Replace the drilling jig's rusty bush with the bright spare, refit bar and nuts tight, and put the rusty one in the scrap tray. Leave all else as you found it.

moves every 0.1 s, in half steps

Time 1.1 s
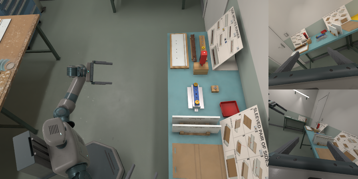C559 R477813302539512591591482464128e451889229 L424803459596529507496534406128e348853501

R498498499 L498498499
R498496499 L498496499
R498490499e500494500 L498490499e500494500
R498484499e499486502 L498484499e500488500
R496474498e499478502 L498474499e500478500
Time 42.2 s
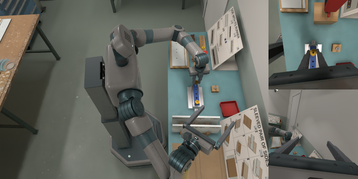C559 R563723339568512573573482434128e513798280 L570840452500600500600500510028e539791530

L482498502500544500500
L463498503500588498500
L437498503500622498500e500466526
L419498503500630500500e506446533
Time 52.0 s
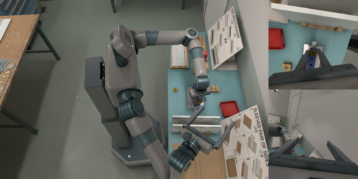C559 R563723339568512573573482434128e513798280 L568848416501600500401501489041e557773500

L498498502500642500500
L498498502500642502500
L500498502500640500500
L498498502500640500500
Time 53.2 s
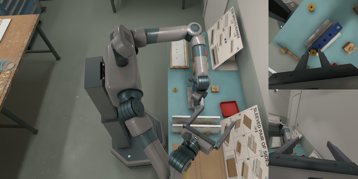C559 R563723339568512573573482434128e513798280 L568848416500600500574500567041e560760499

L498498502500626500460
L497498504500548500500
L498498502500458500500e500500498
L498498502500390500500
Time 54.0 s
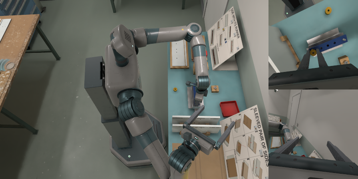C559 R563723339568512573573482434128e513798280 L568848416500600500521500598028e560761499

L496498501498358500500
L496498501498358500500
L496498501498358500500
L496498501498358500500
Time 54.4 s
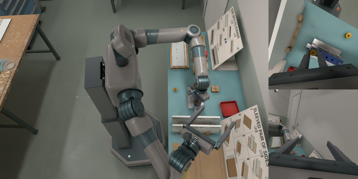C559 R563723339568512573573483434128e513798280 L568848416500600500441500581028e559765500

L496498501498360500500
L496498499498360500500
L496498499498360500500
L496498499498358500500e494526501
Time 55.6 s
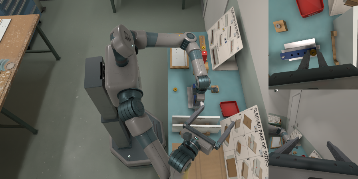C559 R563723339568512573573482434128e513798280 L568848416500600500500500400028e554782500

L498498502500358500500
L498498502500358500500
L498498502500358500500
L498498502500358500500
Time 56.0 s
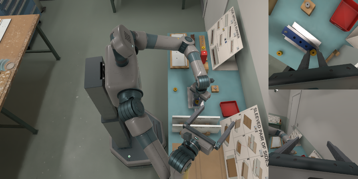C559 R563723339568512573573483434128e513798280 L568848416500600500574500433028e551789499

L498498502500366500500
L498498502500406500500
L496498501500450500500
hold
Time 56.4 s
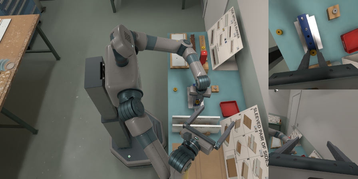C559 R563723339568512573573482434128e513798280 L568848416500600500598500478028e549795498

hold
hold
L496498501500548500513
L498498502500594500500
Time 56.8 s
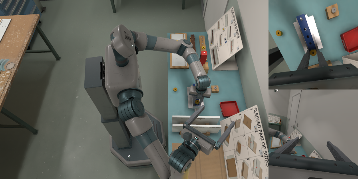C559 R563723339568512573573482434128e513798280 L568848416500600500595500468041e549795498

L498498502500630500500
L500498502500638500500
L498498502500640500500
L498498502500642500500
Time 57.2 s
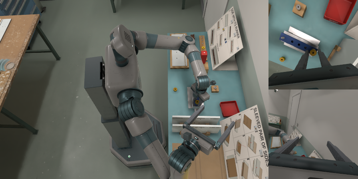C559 R563723339568512573573482434128e513798280 L568848416500600500541500409041e552787499

L498496502498642500500
L498498502498642500500
L498498502498640500500
L498498502500640500500
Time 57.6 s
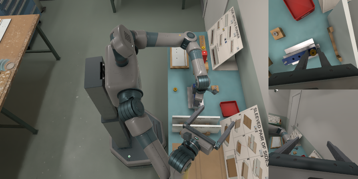C559 R563723339568512573573482434128e513798280 L568848416500600500460500408041e554780501

L498498502500642500500
L498496502500642500500
L498498502500642500500
L498498502500640500500
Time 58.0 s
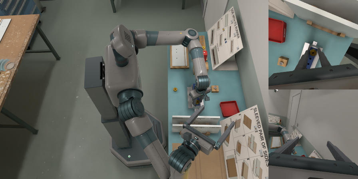C559 R563723339568512573573482434128e513798280 L568848416500600500409500459041e556774501

L498498502500640500500
L498498502500640500500
L498498502500642500500
L498498502500642500500
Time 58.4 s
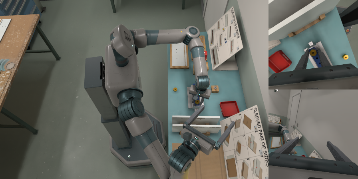C559 R563723339568512573573482434128e513798280 L568848416501600500413501549041e558769500

L498498502500642500500
L500496502500640500500
L498498502500640500500
L498498502500640500500
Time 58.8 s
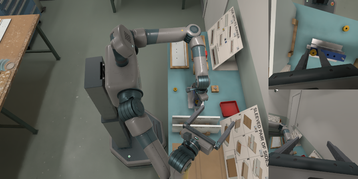C559 R563723339568512573573482434128e513798280 L568848416500600500478501598041e559764500

L498498502500642500500
L498498502500642500500
L500498502500642500500e505472491
L498498502500642500500
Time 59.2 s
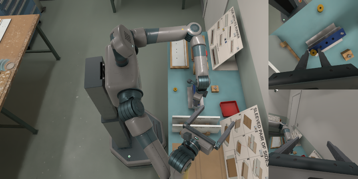C559 R563723339568512573573482434128e513798280 L568848416500600499558500581041e560760499

L498498502500640498500
L498498502500626498460
L498498502500548498500
L498498502500460500500
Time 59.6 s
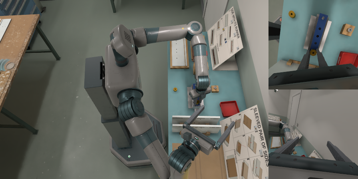C559 R563723339568512573573482434128e513798280 L568848416500600499594500534029e560756498

L498498502500390500500
L498498502500364500500
L496498501500358500500
L496498501500358500500
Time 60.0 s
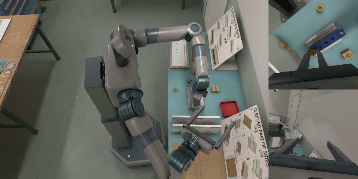C559 R563723339568512573573482434128e513798280 L568848416501600500540500592029e560760499

L496498501500358500500e498518502
L496498501498360500500
L496498501498360500500
L496498501498358500500
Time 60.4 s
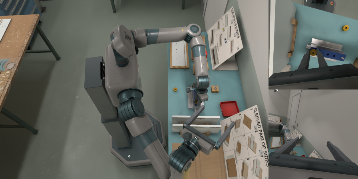C559 R563723339568512573573483434128e513798280 L568848416501600500459500591029e559763499

L496498501498358500500
L496498501498358500500
L496498499498360500500
L496498499498358500500
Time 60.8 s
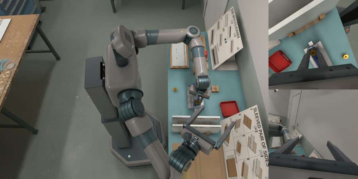C559 R563723339568512573573482434128e513798280 L568848416500600500405500531029e558768500

L496498499498358500500
L496498499498358500500
L496498499498360500500
L498498500498360498500
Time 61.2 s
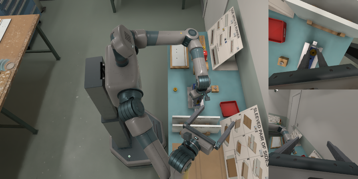C559 R563723339568512573573482434128e513798280 L568848416500600500413500450029e557774500

L498498500498358498500
L498498500498358498500
L498498500500358500500
L498498500500360500500
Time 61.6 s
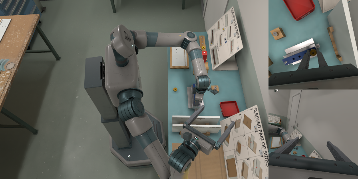C559 R563723339568512573573482434128e513798280 L568848416500600500479500402029e555780501

L498498500500358500500
L498498502500358500500
L498498502500358500500e487534494
L498498502500360500500
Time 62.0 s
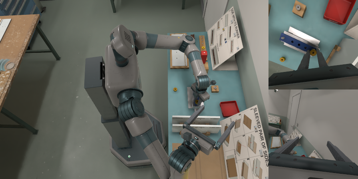C559 R563723339568512573573483434128e513798280 L568848416500600500559500419029e552787500

L498498502500360500500
L498498502500366500500
L498498502500404500500
hold
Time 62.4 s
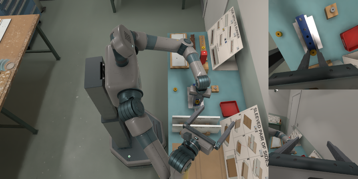C559 R563723339568512573573482434128e513798280 L568847416500600500597500476029e549793498

L496498501500484500500
hold
hold
L498498502500546500512
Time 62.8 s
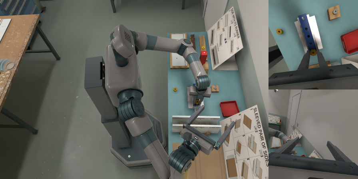C559 R563723339568512573573482434128e513798280 L568847416500600500598500479029e549794498

L498498502500594500500
L498498502500630500500
L498498502500640500500
L498498502500640500500
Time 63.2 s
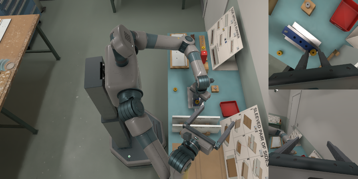C559 R563723339568512573573482434128e513798280 L568848416500600500559500419041e552788499

L498498502500642500500
L498498502500642500500
L498496502498642500500
L498498502498640500500
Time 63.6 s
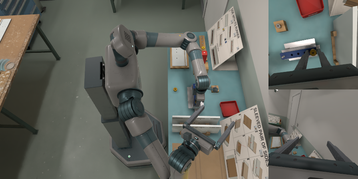C559 R563723339568512573573482434128e513798280 L568847416500600500479500402041e554781500

L498498502500640500500
L498498502500640500500
L498498502500642500500
L498496502500642500500
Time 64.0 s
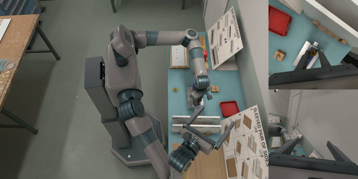C559 R563723339568512573573482434128e513798280 L568848416500600500414500450041e556775500

L497498504500642500500
L498496502500640500500
L498498502500640500500
L498498502500640500500
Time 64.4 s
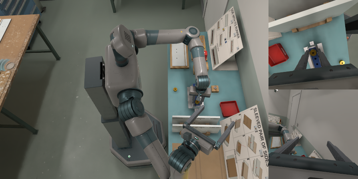C559 R563723339568512573573482434128e513798280 L568847416501600500405501530041e558769500

L498498502500642500500
L498498502500642500500
L500498502500642500500
L498498502500640500500
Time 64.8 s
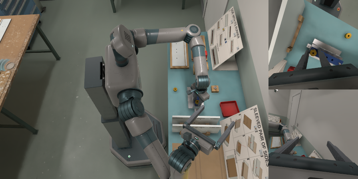C559 R563723339568512573573482434128e513798280 L568848416500600500459501591041e559765500

L498498502500640500500
L498498502500642500500
L498498502502642500500
L500496502500642498500
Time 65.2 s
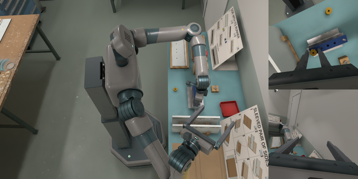C559 R563723339568512573573482434128e513798280 L568847416500600500540500592041e560761499

L498498502500640500500
L498498502500640500500e505472493
L498498502500626500460
L498498502500548498500
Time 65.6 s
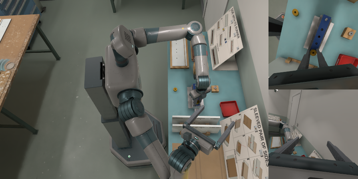C559 R563723339568512573573482434128e513798279 L568848416500600500593500536028e560756498

L498498502500460500500
L498498502500390500500
L498498502500364500500
L498498502500358500500
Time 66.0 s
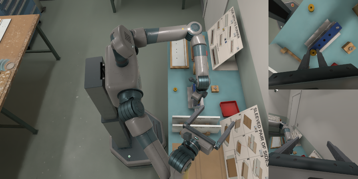C559 R563723339568512573573482434128e514798279 L568847416500600500558500581028e560758498

L498498502500358500500
L498498502500360500500
L498498502498360500500
L498498502498358500500
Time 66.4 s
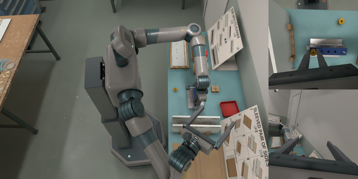C559 R563723339568512573573482434128e513798279 L568847416500600500479500598028e559762499

L496498501498358500500
L496498501500358500500
L496498501500360500500
L496498501498360500500
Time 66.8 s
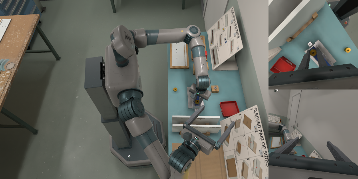C559 R563723339568512573573483434128e513798279 L568847416500600500413500550028e559766500

L496498501498358500500
L496498501498358500500
L496498501500358500500
L498498502500358500500
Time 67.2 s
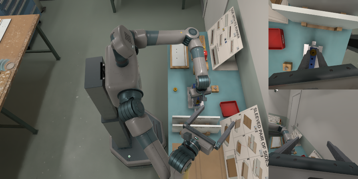C559 R563723339568512573573482434128e513798279 L568847416500600500405500469028e557772501

L498498502500358500500
L498498500498360500500
L498498502498360500500
L498498502500360500500
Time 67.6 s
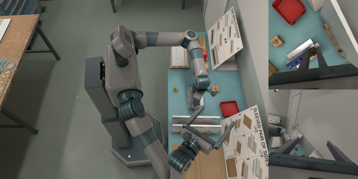C559 R563723339568512573573482434128e513798279 L568847416500600500459500409028e556778501

L498498502500358500500
L496498501500358500500
L496498501500358500500
L496498501500358500500e487532492
